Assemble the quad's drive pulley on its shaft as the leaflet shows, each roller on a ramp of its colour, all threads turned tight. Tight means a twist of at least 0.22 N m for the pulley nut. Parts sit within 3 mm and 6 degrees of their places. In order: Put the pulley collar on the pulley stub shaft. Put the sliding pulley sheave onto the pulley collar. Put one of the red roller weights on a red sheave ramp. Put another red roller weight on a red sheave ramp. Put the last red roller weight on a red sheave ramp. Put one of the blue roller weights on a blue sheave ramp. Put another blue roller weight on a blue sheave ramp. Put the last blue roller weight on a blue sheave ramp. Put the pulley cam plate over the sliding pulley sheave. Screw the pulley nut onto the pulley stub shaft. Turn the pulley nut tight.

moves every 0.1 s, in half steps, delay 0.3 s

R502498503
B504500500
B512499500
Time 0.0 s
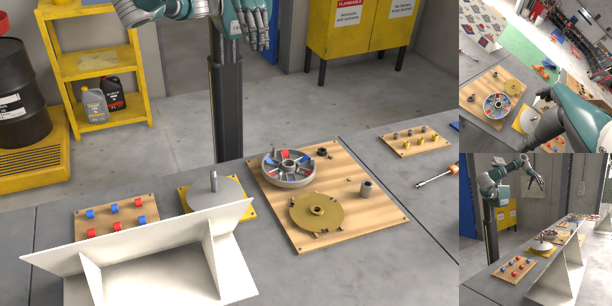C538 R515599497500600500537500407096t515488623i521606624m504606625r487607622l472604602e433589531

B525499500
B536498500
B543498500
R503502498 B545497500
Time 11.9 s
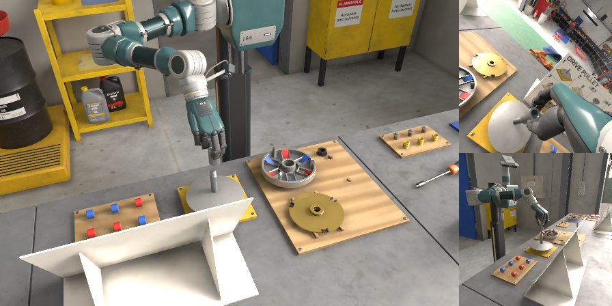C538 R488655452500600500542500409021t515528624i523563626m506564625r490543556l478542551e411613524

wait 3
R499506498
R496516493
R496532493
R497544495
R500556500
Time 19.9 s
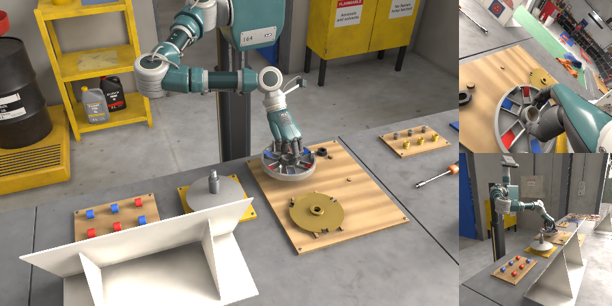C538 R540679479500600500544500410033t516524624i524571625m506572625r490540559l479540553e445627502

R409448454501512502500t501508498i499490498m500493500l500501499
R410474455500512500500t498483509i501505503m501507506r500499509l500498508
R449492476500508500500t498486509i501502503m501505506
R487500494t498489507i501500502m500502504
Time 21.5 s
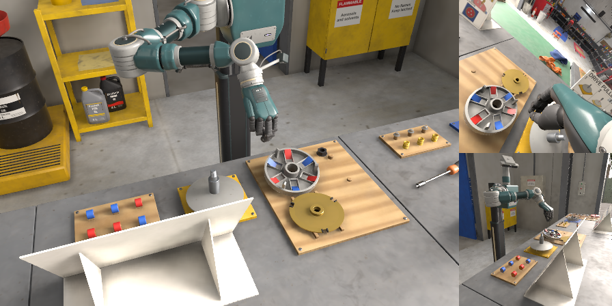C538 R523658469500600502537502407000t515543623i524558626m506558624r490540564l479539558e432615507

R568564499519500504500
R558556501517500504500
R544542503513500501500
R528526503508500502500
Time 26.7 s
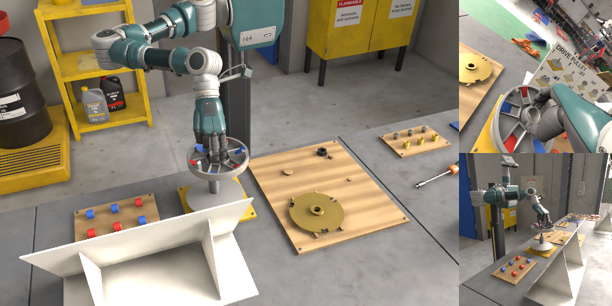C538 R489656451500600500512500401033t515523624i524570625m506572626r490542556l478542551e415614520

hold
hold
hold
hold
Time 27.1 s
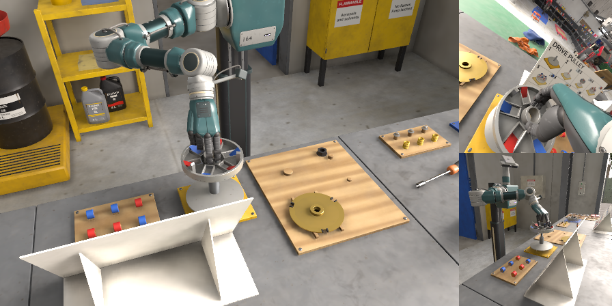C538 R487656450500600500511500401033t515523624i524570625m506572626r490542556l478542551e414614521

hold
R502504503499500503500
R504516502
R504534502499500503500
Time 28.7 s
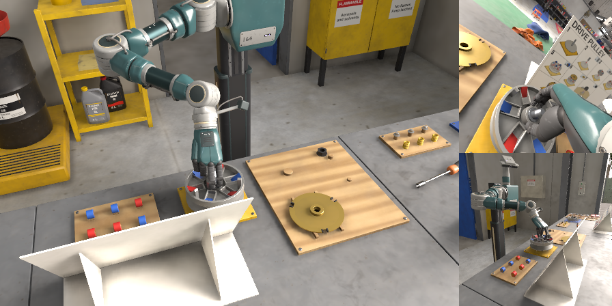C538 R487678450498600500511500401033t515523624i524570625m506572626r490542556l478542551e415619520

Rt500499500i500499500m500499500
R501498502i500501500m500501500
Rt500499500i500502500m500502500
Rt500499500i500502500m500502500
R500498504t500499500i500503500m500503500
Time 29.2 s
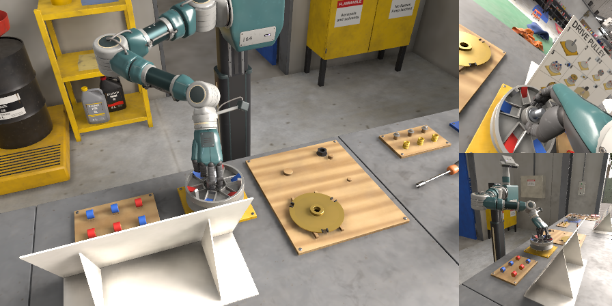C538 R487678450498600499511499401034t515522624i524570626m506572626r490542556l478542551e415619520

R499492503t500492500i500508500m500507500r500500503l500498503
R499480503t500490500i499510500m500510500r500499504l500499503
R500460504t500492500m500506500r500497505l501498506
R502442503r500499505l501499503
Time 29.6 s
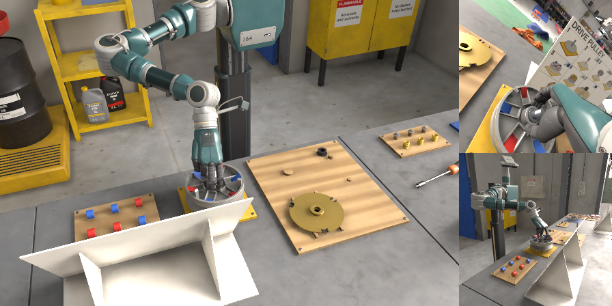C538 R487677450498600499511500401040t515519625i524574626m506576626r490542556l478542551e415619520

R502438503r500499504
R501444502r500501503l500500502
R502462503t500501500m501500499r500500502
R501474502r500500502
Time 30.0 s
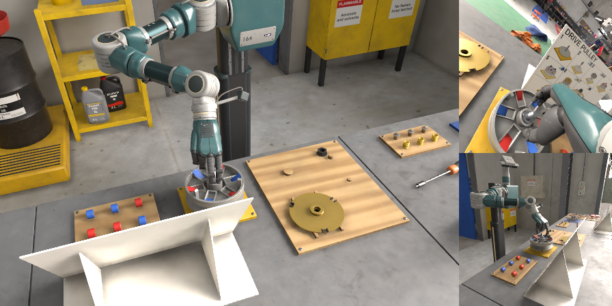C538 R487667450498600499511499401058t515510625i523583626m506583626r490540563l479540556e415617520

Rl500500502
R501494502
hold
hold
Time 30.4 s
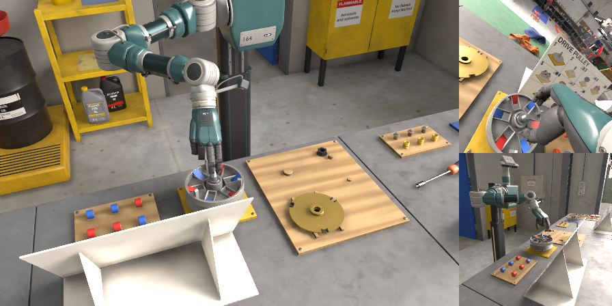C538 R487662450498600499511500401057t515511625i523583626m507583625r490540565l478540558e415615520

hold
Rt500499500i500501500m500499500
Rt500494501i498507501m499490497
Rt500486500i495515500m498469479
Rt500481499i494518499m499463461
Rt501483498i494515497m501474456
Rm501490474
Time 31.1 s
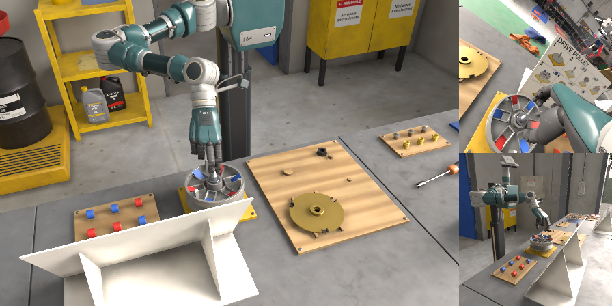C538 R487662450498600499511500401060t515504625i521590627m505569619r490540566l478540559e415615520

Rt500496499
Rm500500495
hold
hold
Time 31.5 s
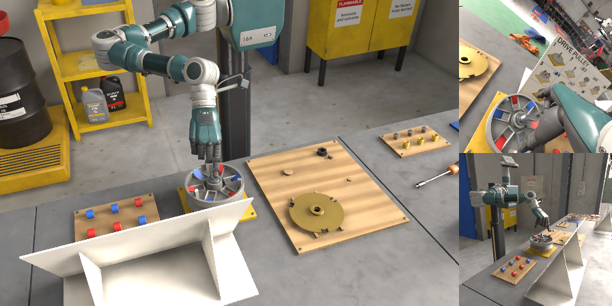C538 R487662450498600499511500401069t515489623i516602625m506543578r490540566l478540559e415615520

R492500503500506500500t500505501i499495500
R481500503500514500500t500511501i499490500
R461504501500528500500t500512501i500491500
R443506500500540500500t500513500
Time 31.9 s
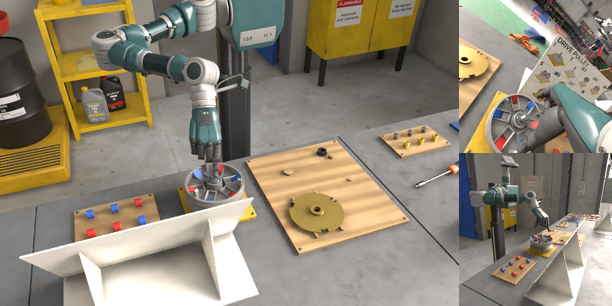C538 R487662450498600500510500401068t515489623i515600626m506543574r490540566l478540559e415615520

R423510499498554501500t500513500i500493499
R412510499498562501500t500513500i500490500
R407512500500566500500t500513500i500489500
R406510498500568500500t500511500i500488500
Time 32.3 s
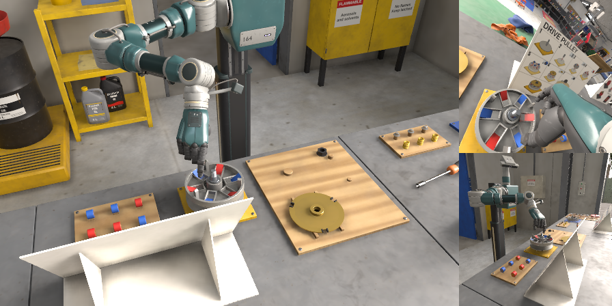C538 R478663450499600500489500401049t515503624i515590626m506543574r490540566l478540559e413615522

R411512497500568500500t500510500i500489500
R416512499498568501500t500507500i500494500
R428514498498568501500t500502500i500496500e508498490
R438514499498564501500t500502500
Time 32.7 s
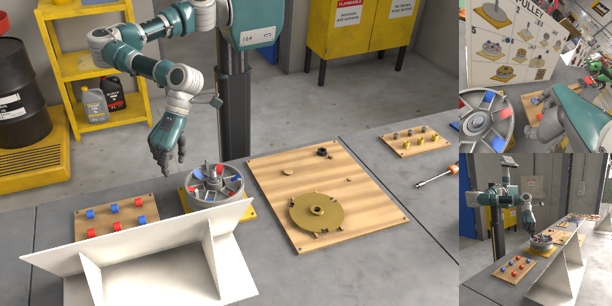C538 R459665449500600500446500416027t515518624i515576626m506543574r490540566l478540559e410616525

R441522500500552500500t501504499i501492498
R439536501500538500500t500501500i500499500
R449548502500520500500
R465554501
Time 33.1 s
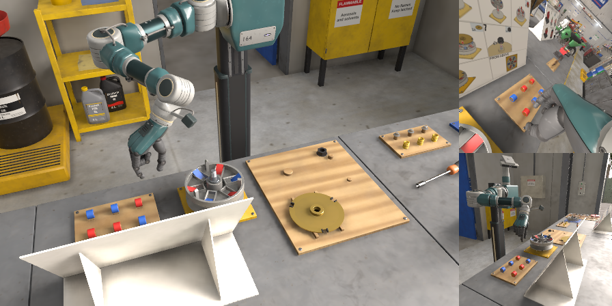C538 R443670448500600500412500452018t515523624i515570625m506543574r490540566l478540559e411616524

R485544502
R497530502
hold
hold
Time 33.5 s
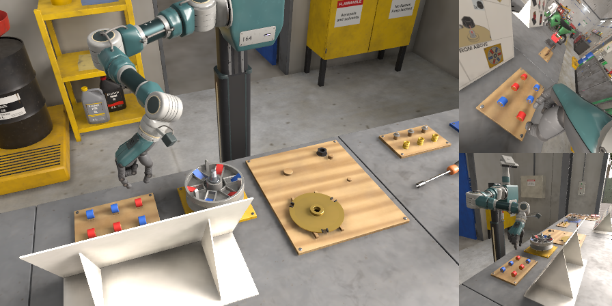C538 R435680448500600500408500460018t515523624i515570626m506543574r490540566l478540559e410618525

R502498503
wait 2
R500502500500504500500
R500506500500508500500
R499516498500514500500
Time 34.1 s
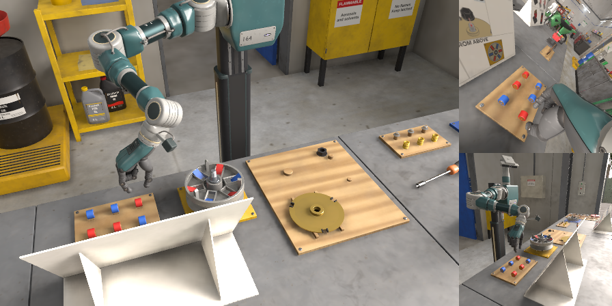C538 R435682448500600500409500460018t515523624i515570626m506543574r490540566l478540559e410618525

R497526499500518500500
R497538499
R498544501t500502500i500496500
R499536503t500505500i500494500
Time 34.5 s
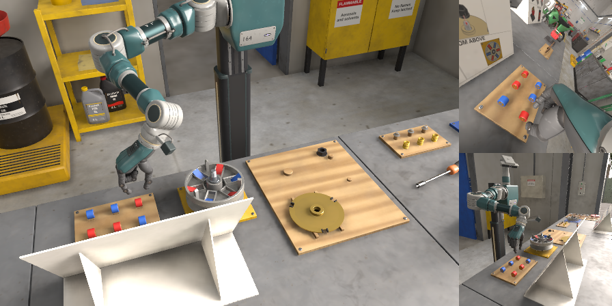C538 R435684447500600500406500466018t515523624i515570626m506543574r490540566l478540559e412620523

R500522504i500494500
R501508502t500504500i500494500
Rt500504500i500494500
R501500502t500504500i500493500
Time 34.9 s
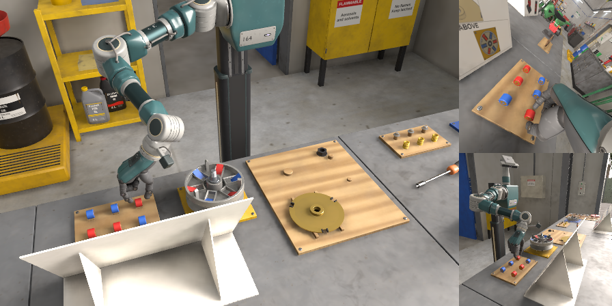C538 R434692447500600500405500470014t515526624i516566626m506543574r490540566l478540559e414622522

Rt500504500i501493500
Rt500505499i501492498
Rt502519493i504480491m500500498r500500498l501500498
Rt503532486i506469483m500500497r500500497
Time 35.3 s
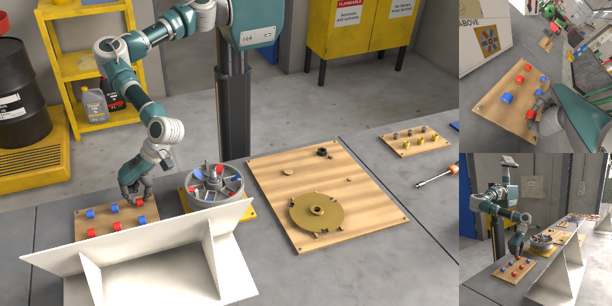C538 R434693447500600500405500469007t515530624i515561626m506543574r490540566l478540559e414622522

Rt504536483i506467481m500500497l501500497
Ri506466481m500500497r500500497
Rm500500497r500500497l500500498
Rt506535484m500500497r500500497l500500498
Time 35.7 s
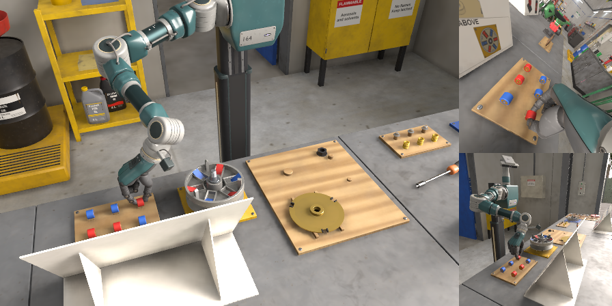C538 R434693447500600500405500469005t515531624i517558625m506543572r490540564l479540558e414622522

R502490503t506534484m500500497r500500497l500500498
R502480503
R502456503m500500497r500501497l500501498
R501430502
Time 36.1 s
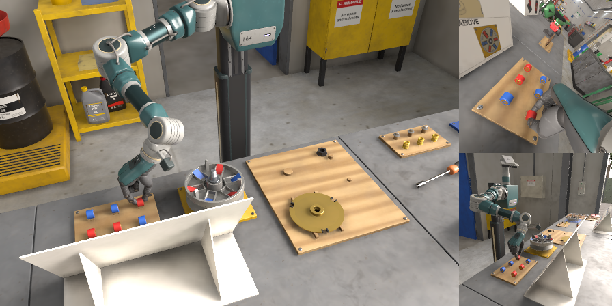C538 R434693447500600500405500469004t515532624i516558625m506544568r490540560l479540555e414622522

R510404505t505535484m500500497l500501498
R527388509r499501499
R555392515501508502500
R583412523501522502500m500501498r499501499l500501499
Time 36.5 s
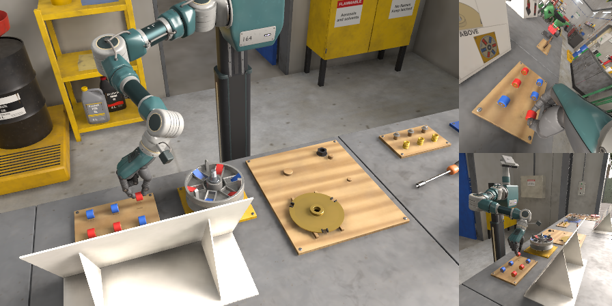C538 R434683447500600500405500469004t515532624i516558625m506544565r491541557l479541552e412619523

R603444527501530502500e556488446
R608472528500532500500
R604490529500530500500r500502499
R609498533500530500500
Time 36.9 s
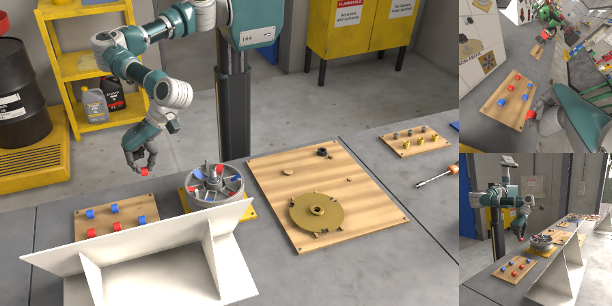C538 R444665449500600500403500476004t515532624i516558625m506544563r490541557l478541551e415616520

R617498535500532500500e588422449
R621500534501534502500e595440452
R612502531500534500500e595458459
R584524525502524499500e574476472
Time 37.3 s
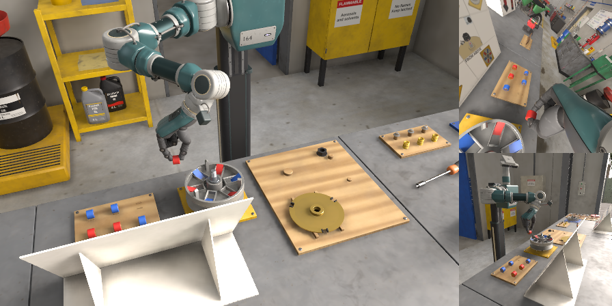C538 R465661455500600499400500496005t515532624i516558625m506545562r490543555l478542551e428609509

R550542516e553484483
R521540508e528492492
R508530505e514496496
R500514504e508498497
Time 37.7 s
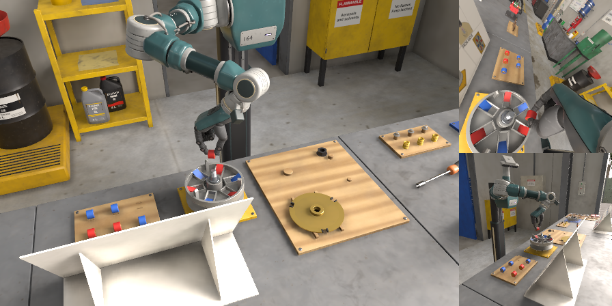C538 R488664461499600500402499518005t515532624i516558625m506545562r490543555l478542551e448598500

R500504504
hold
hold
Rt506535484i507467482
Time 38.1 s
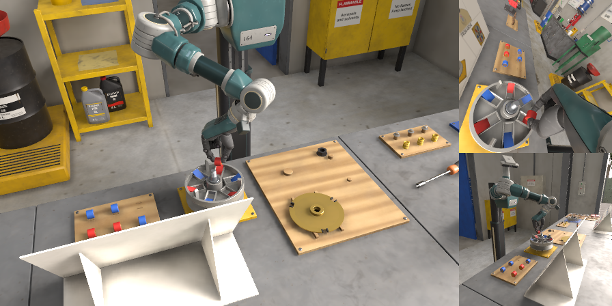C538 R489670461500600500402500518005t515532624i516558625m506545562r490543555l478542551e450597500

hold
hold
R500508500
R500518500
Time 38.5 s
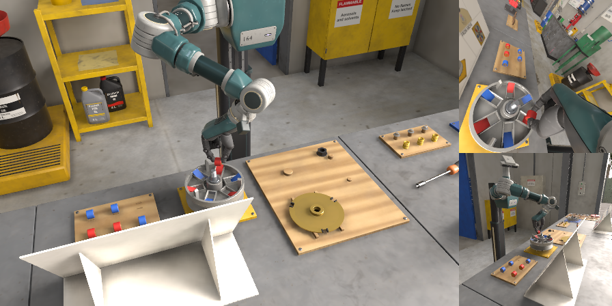C538 R489670461500600500402500518005t515532624i516558625m506545562r490543555l478542551e450597500

R497530499
R498536501
R499534503
R502522503
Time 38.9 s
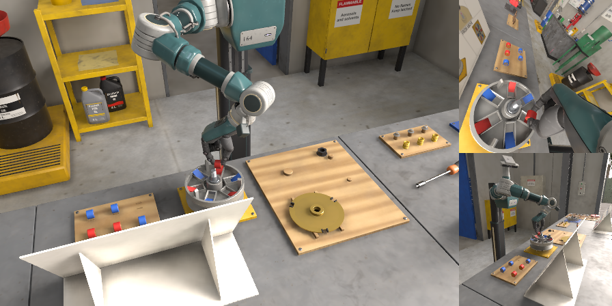C538 R489673461500600500402500518005t515532624i516558625m506545562r490543555l478542551e450599500

R502510503
R501502502
hold
hold
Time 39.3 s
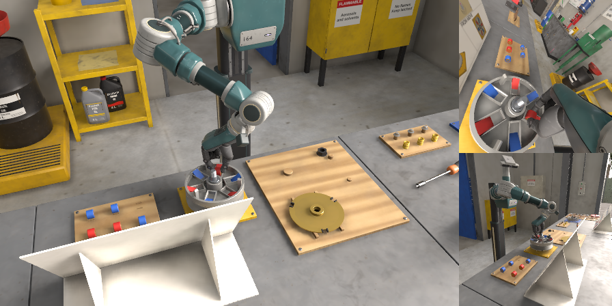C538 R489678461500600500402500518005t516532624i516558625m506545562r490543555l478542551e451602499

hold
Rt504527490i505474488
R501500502t501510497i501491497
Rt500499500i500501500
Rt500499500i500501500
Rt500498500i500501500
